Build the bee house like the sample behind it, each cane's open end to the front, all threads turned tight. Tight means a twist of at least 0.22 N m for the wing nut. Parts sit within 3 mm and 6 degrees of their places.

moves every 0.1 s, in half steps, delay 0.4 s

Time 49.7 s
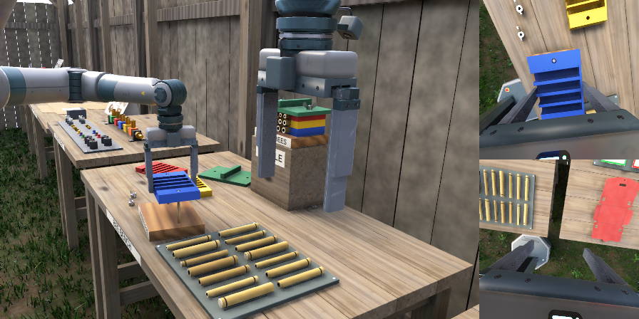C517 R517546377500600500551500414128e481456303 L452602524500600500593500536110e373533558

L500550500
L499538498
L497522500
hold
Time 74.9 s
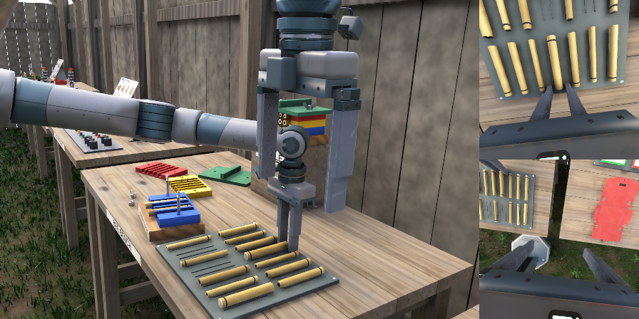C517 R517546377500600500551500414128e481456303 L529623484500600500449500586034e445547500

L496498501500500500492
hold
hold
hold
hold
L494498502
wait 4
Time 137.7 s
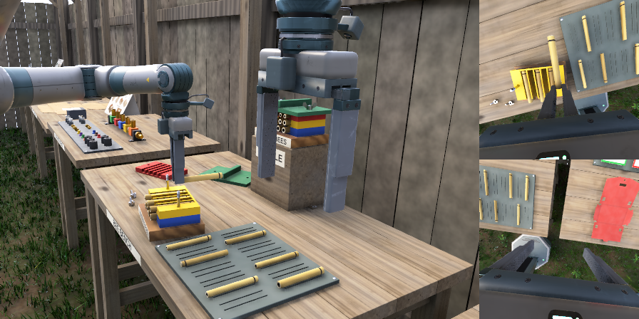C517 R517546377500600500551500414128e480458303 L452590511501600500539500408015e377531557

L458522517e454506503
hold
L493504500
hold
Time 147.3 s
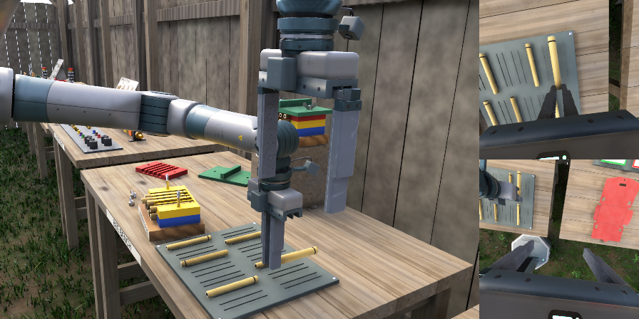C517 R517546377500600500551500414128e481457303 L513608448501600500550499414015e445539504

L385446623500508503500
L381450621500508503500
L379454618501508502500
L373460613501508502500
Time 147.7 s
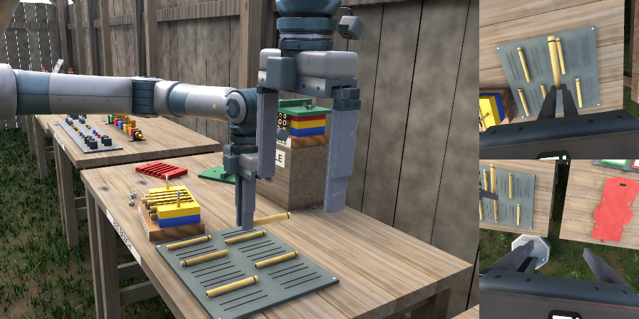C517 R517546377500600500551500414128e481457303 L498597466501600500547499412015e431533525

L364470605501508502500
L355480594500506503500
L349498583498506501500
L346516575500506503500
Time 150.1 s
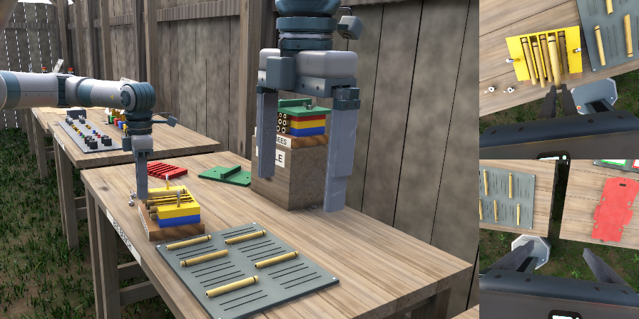C517 R517546377500600500551500414128e481457303 L434604512500600500536500407015e363538559

L499506498500500500510
L499502498500500500509
hold
hold
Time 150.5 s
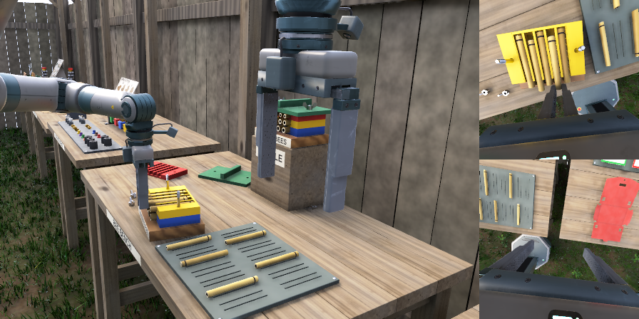C517 R517546377500600500551500414128e481457303 L434610511500600500536500407015e363541559

hold
hold
hold
hold
L499498498
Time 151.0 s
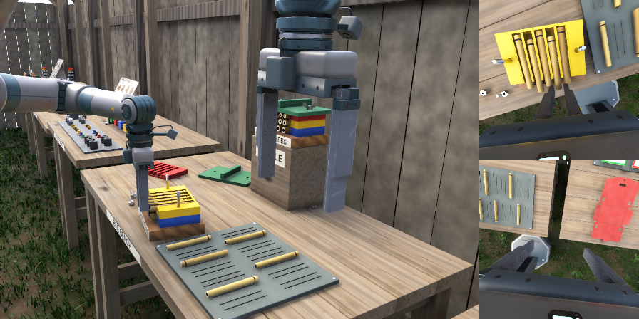C517 R517546377500600500551500414128e481457303 L434610511500600500536500407024e363541559

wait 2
L489498496
L480500493
L468500497
L462500506500500500511
L465500520
L474500525
L494500525
L515498519
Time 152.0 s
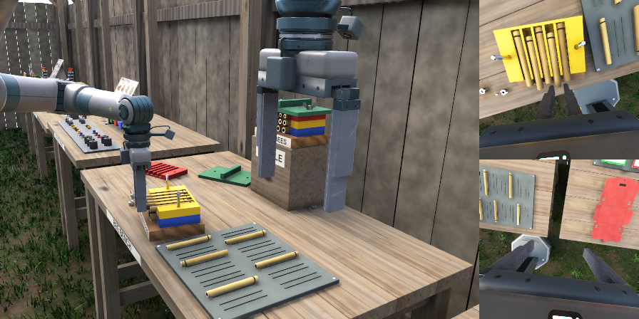C517 R517546377500600500551500414128e481457303 L431610511500600500536500407024e360541559

L527498515
L531498511
L522498509
Le513494500
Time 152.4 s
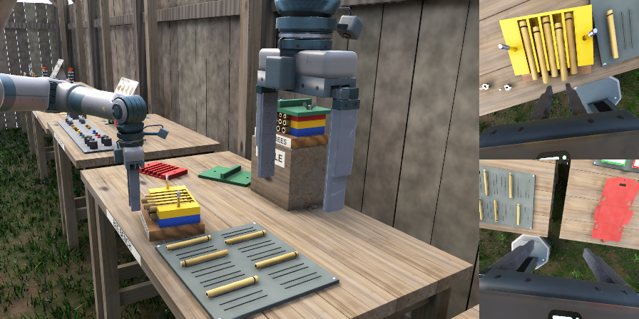C517 R517546377500600500551500414128e481457303 L427611515500600500536500407035e356540560

hold
L500498500
hold
hold
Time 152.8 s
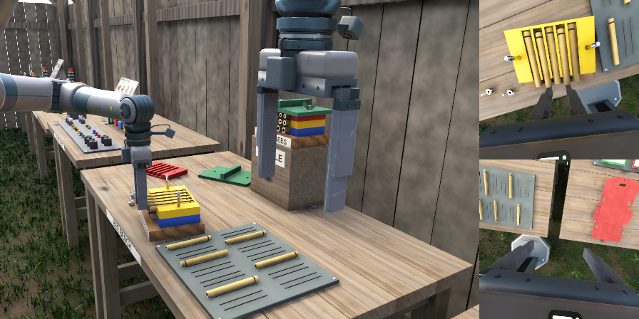C517 R517546377500600500551500414128e481457303 L432611517500600500536500407035e359540559

L495498496
L489494496
L489482496
L493464498
L496432501500498497500
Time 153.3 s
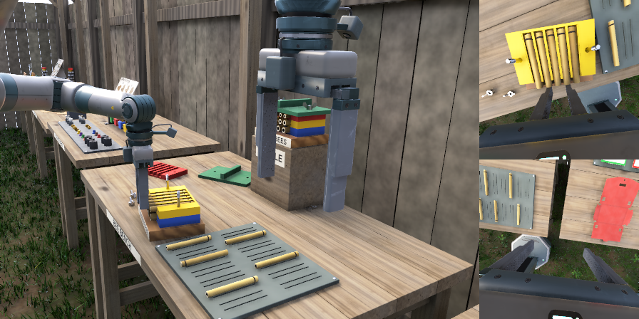C517 R517546377500600500551500414128e481457303 L432611517500600500536500407035e359540559

L494410512500490500540
L483418553500464500540
L470444596500434500540
L460474632500410500540
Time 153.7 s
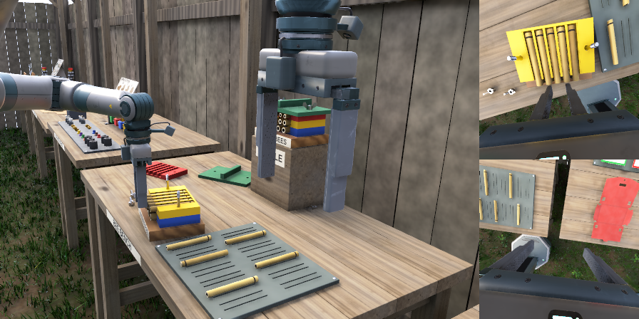C517 R517546377500600500551500414128e481457303 L431607516500600500536500407035e358538560

L455490645500400500540
L455498651500396500514e415486495
L455500651500396500500e427484493
L455506651500396500500
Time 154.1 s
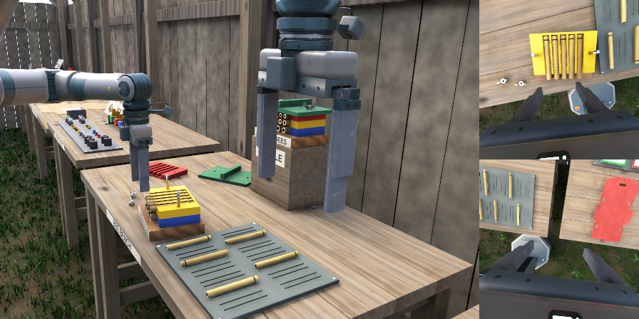C517 R517546377500600500551500414128e481457303 L429596525500600500556500417101e349533560

L455514651502396499500
L453524649503396500500
L455534648503398500500
L455542645501400502500
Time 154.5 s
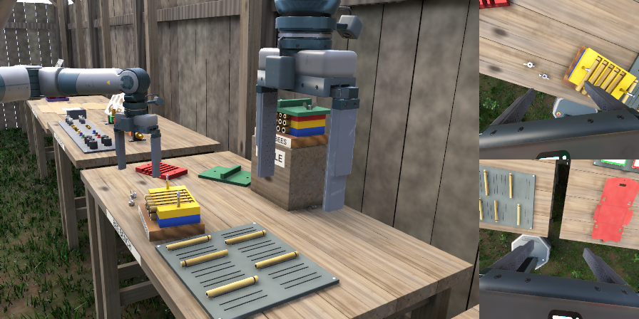C517 R517546377500600500551500414128e481457303 L422595550500600499592499461128e336530559

L459550643501402502500
L460554642503402500500
L460556639503404500500
L462554630503408500500
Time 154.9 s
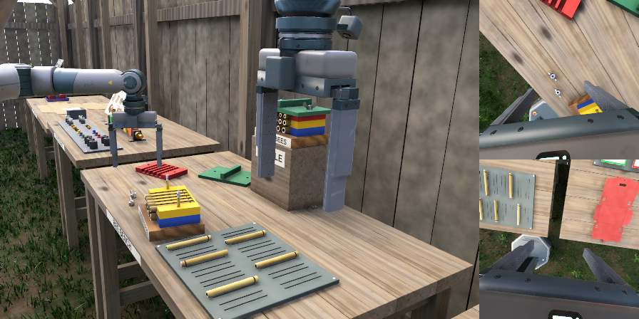C517 R517546377500600500551500414128e481457303 L415600574500600499598500517128e331531558

L463550619503416500500
L472540595503434500500
L480528569503452500500e536508505
L489516539503472500500
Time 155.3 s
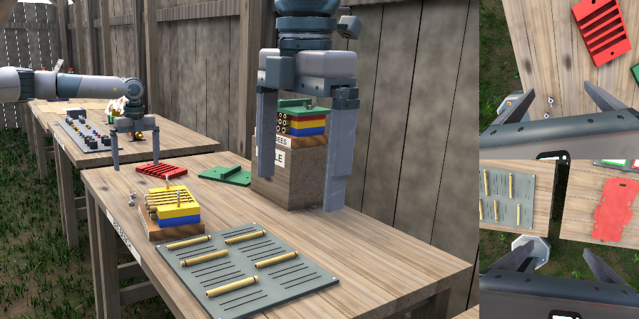C517 R517546378500600500551500414128e481457303 L408608597500600499575501566128e333534559

hold
hold
hold
hold
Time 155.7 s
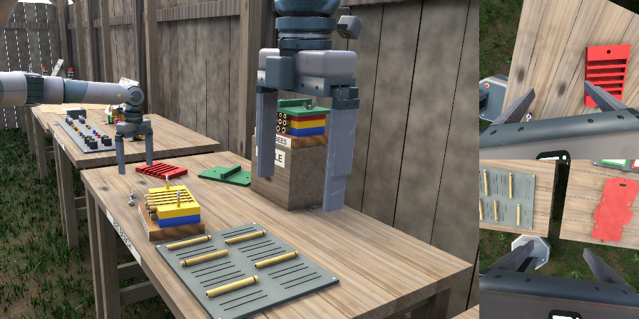C517 R517546378500600500551500414128e481457303 L404615612500600499546501589128e338536559

hold
hold
L500496497
hold
hold
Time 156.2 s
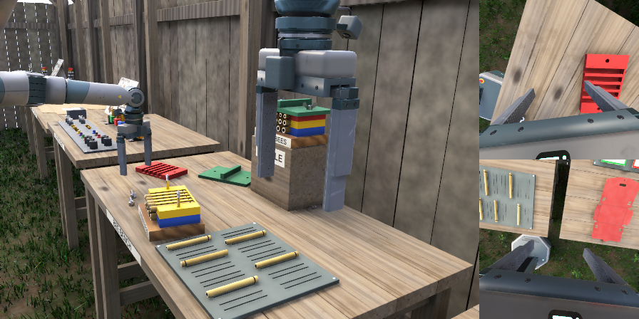C517 R517546378500600500551500414128e481457303 L404616614500600500543500590128e339536559

L500496497 B500504498
B499514491
B498529481
B497544472
B497554467
B497558464
B498556464
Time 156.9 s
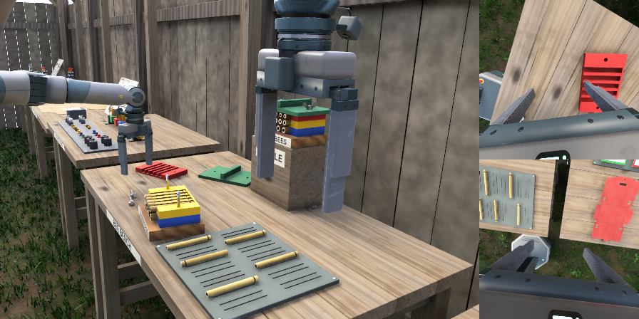C517 R515547377499600500550501413128e475457305 L406615615500600500545500590128e340536565

B498549468
B498538475
B499523485
hold
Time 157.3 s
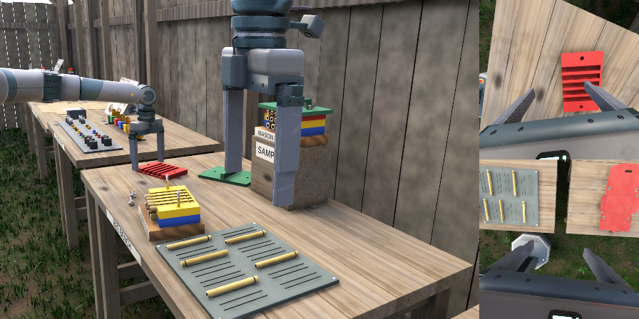C517 R499546383500600500541500409128e453457314 L414616630500600500553500585128e345536586

hold
hold
hold
hold
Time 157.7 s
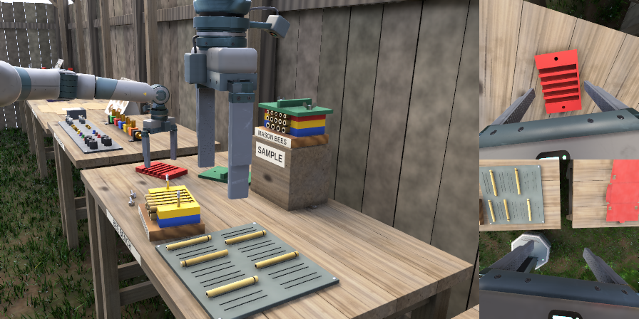C517 R491546387500600500535500406128e443457319 L422616639500600499558500581128e349536597

hold
hold
hold
hold
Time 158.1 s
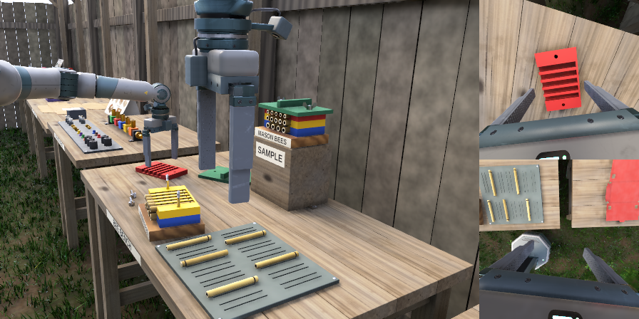C517 R492546385500600500535500406128e443457319 L422615637500600500558500581128e349536596

L497500500
L495510504
L495526504
L497542502
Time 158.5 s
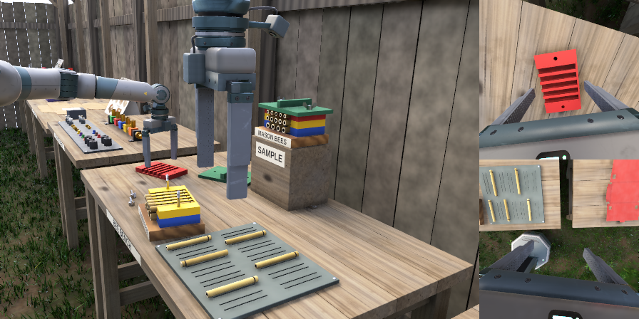C517 R492546386500600500536500407128e443457319 L422616638500600500558500581128e348536596

L499548498
L499544498
L500528497
hold
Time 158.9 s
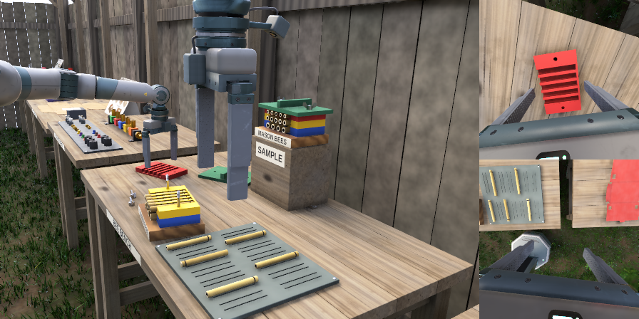C517 R492546386500600500536500407128e443457319 L422618639500600500558500581128e349537596

hold
hold
L498498497500500500470
hold
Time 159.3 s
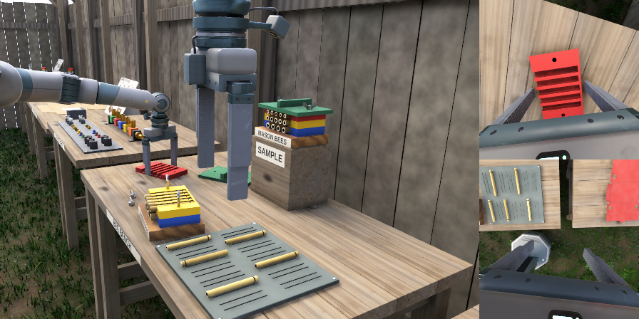C517 R492546386500600500535500407128e443457319 L422625639500600500558500581128e350540596

hold
hold
hold
hold
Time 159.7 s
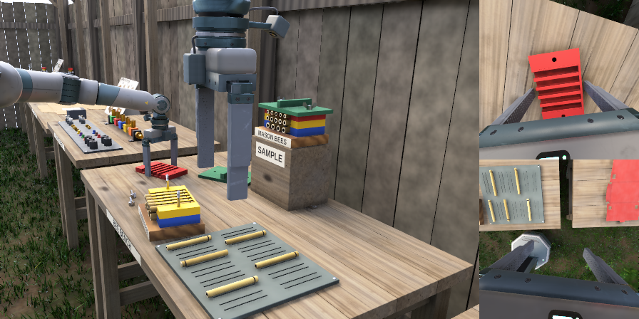C517 R492546386500600500536500407128e443457319 L422625639500600500558500581110e350540596

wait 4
L498484497
L500468493
L509440475500502500500
L519416453500506500500
L531404423500512500500
L542404400500516500500
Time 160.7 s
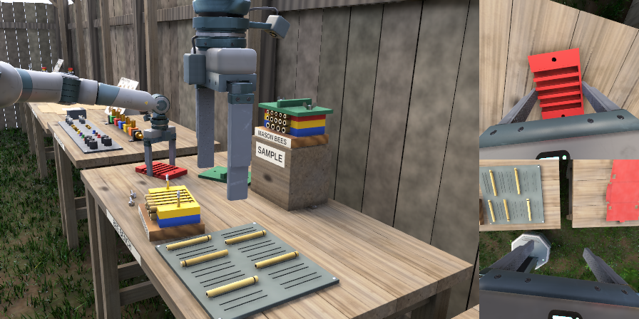C517 R492546386500600500536500407128e443457319 L421625639500600500558500581110e350539596

L550416381500518500500
L554426370500520500500
L556436363498520501500
L560442361498522501500e543488497
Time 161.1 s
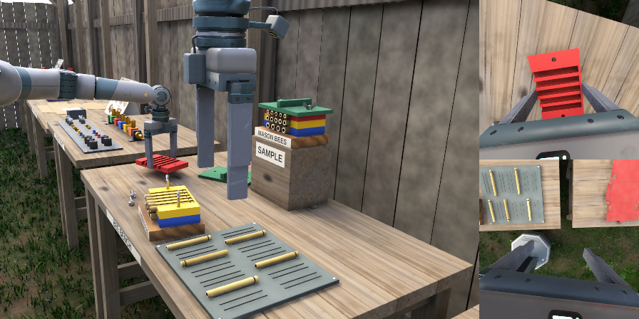C517 R492546386500600500536500407128e443457319 L425613631500600500561500579110e347535596

L560448358498522501500e555490496
L560452358500522500500e564488494
L560460355500522500500e571494491
L560466355499522498500e579496487
